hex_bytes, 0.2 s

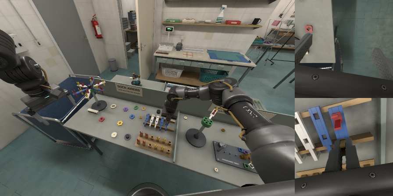R 161 675 442, 0 100 0, 96 0 -30, 8. L -391 353 279, 0 100 0, -51 0 -86, 110. Base. Camera 1622, 0 69 73, 100 0 0

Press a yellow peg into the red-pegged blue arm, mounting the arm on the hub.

80E8965AC8038078DCFEF800800800800800800000800800800
